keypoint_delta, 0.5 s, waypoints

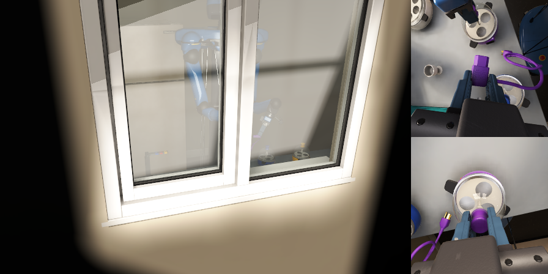R 191 954 2033, 0 100 0, -97 0 -23, 26. L 361 851 2085, -44 87 -24, 17 34 92, 26. Base. Camera 1094, 0 39 92, 100 0 0

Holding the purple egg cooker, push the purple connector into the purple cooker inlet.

R498506475476501486526501514 L489555468492494512501517558 B500500500
